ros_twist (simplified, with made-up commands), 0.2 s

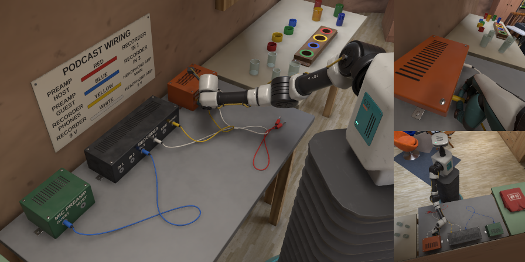R 368 -693 31, 38 -19 -91, -71 -69 -15, 0, tips 15 36 106, 19 56 108, 6 45 63, -10 43 56, -22 41 51. Base. Camera 584 651 1106, -11 -73 -67, -99 15 0

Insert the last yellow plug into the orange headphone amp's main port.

twist: {linear: {x: -0.010, y: 0.004, z: -0.002}, angular: {x: 0.00, y: 0.00, z: 0.00}}
gripper: {position: 0.000}
thumb: {thumb_x: -0.004, thumb_y: -0.027, thumb_z: 0.019}
index: {index_x: -0.004, index_y: 0.017, index_z: 0.021}
middle: {middle_x: 0.000, middle_y: 0.000, middle_z: 0.000}
ring: {ring_x: 0.000, ring_y: 0.000, ring_z: 0.000}
little: {little_x: 0.000, little_y: 0.000, little_z: 0.000}
cmd_vel: {linear: {x: 0.000, y: 0.000}, angular: {z: 0.00}}
